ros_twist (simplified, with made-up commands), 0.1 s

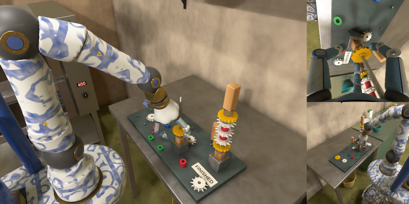R 427 -53 139, 36 -7 -93, 91 -20 36, 65, tips 0 -40 147, 36 19 147, -37 18 147. Base. Camera 94 -488 661, 40 71 -58, 85 -52 -5

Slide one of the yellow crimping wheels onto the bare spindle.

twist: {linear: {x: -0.050, y: 0.009, z: 0.031}, angular: {x: 0.00, y: 0.00, z: 0.00}}
gripper: {position: 0.069}
thumb: {thumb_x: 0.000, thumb_y: 0.000, thumb_z: 0.000}
index: {index_x: -0.009, index_y: -0.015, index_z: 0.003}
middle: {middle_x: 0.001, middle_y: -0.011, middle_z: 0.002}
cmd_vel: {linear: {x: 0.000, y: 0.000}, angular: {z: 0.00}}
